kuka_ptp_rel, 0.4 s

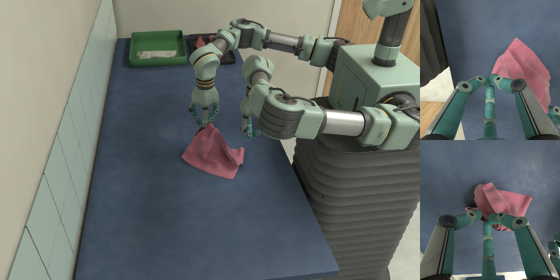R joints 99 27 -93 88 -119 111 61, 541 -129 134, 0 0 -100, -81 59 0, 11, tips 0 -25 146, 8 0 142, -8 0 142. L joints 102 7 -93 107 -111 102 101, 393 -47 134, 0 0 -100, 83 56 0, 6, tips 0 8 147, 1 -6 146, -17 -9 146. Torso joints 341. Base. Camera 660 934 874, -10 -79 -61, -99 13 0

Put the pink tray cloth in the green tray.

R: GRIP(0.0)
L: PTP_REL {A1 -1.29, A2 2.78, A3 0.90, A4 0.92, A5 0.83, A6 -1.62, A7 -2.59}
L: GRIP(48.3)
L: SET_thumb({thumb_x 0.0, thumb_y 27.5, thumb_z -0.3})
L: SET_index({index_x 24.9, index_y -14.2, index_z -0.3})
L: SET_middle({middle_x -13.4, middle_y -8.1, middle_z 0.4})
